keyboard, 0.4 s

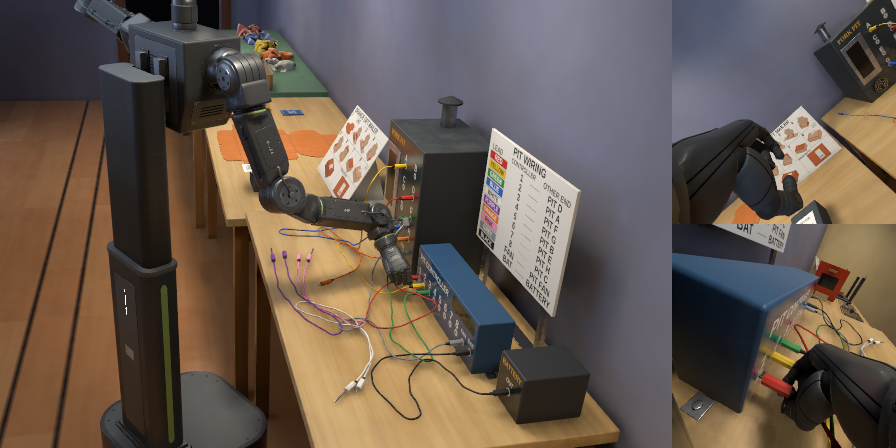R 249 965 1719, 36 93 6, 24 -3 -97, 0, tips 9 42 88, 17 38 90, 6 39 51, -8 36 47, -19 35 43. L -311 640 2334, 33 94 7, -92 34 -21, 13, tips 14 -22 90, 14 -58 92, 5 -37 62, -8 -34 55, -18 -33 50. Base. Camera 994, 2 42 91, 100 -5 0

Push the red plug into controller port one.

R> a1 w5 i15 j4
